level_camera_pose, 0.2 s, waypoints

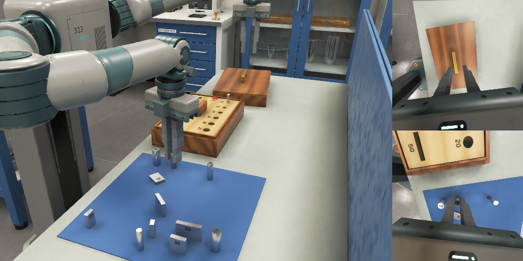R -57 448 745, 0 100 0, 79 1 -61, 15. L 198 321 1304, 0 100 0, 97 0 -23, 32. Base. Camera 484, 0 45 89, 100 0 0
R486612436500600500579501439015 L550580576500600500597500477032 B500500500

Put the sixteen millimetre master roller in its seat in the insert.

R486607437500600500579501439000
